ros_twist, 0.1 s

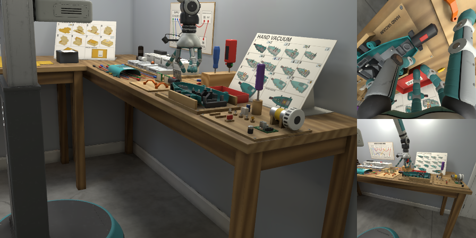R 546 -166 961, 0 -2 -100, 100 5 0, 19, tips 0 -17 146, 108 -35 134, 10 14 146, -10 14 146, -110 -36 131. Base. Camera -225 -1512 1179, 46 84 -27, 88 -47 4

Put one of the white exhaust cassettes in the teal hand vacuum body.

twist: {linear: {x: 0.005, y: 0.254, z: 0.014}, angular: {x: 0.01, y: 0.01, z: -0.05}}
gripper: {position: 0.019}
thumb: {thumb_x: 0.000, thumb_y: 0.000, thumb_z: 0.000}
index: {index_x: 0.000, index_y: 0.000, index_z: 0.000}
middle: {middle_x: 0.000, middle_y: 0.000, middle_z: 0.000}
ring: {ring_x: 0.000, ring_y: 0.000, ring_z: 0.000}
little: {little_x: 0.000, little_y: 0.000, little_z: 0.000}
cmd_vel: {linear: {x: 0.000, y: 0.000}, angular: {z: 0.00}}
